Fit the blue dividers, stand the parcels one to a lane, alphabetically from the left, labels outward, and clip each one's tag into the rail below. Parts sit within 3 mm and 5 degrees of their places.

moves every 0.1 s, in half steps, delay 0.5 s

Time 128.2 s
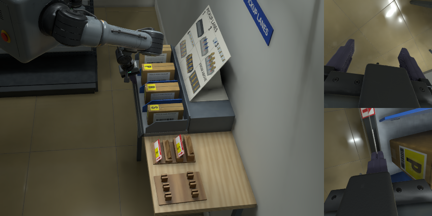C545 R491841630525594525595471513001e508730561 L409817710500600500578500437094e366769633

hold
hold
R508506497500498497504
hold
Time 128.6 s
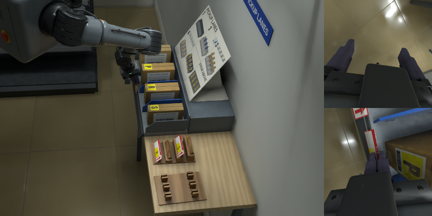C545 R494843630532591525593465512007e506731563 L408817710500600500578500437094e366769633

R506504497500500497504
hold
hold
R501502496500500497490
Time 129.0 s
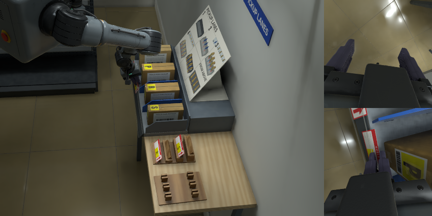C545 R495844630532591525592464512008e506731563 L409817710500600500578500437094e366769633

R499500496500500497510
R499500496499500499507
hold
hold
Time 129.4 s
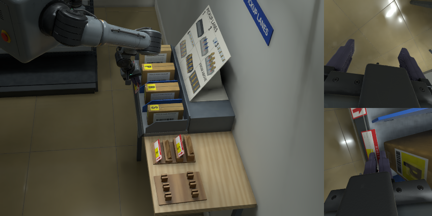C545 R495844630533591526592463512009e506731563 L409817710500600500578500437094e366769633

hold
hold
R499498501
R494494500
